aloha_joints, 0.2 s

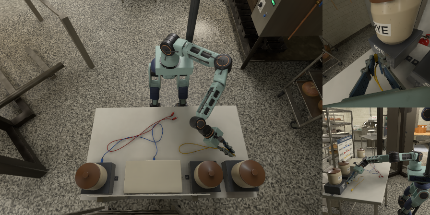R joints -56 79 -72 93 137 82 74, 677 324 93, 44 72 -54, 85 -52 0, 13. Torso joints 370. Base. Camera 883 -57 1092, -45 -1 -89, 1 100 -2
[-0.982, 1.371, -1.259, 1.620, 2.395, 1.422, 1.290, 0.09, 0.370, 0.000, 0.000, 0.000]

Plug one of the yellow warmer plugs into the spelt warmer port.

[-1.072, 1.317, -1.290, 1.766, 2.407, 1.331, 1.344, 0.00, 0.370, 0.000, 0.000, 0.000]
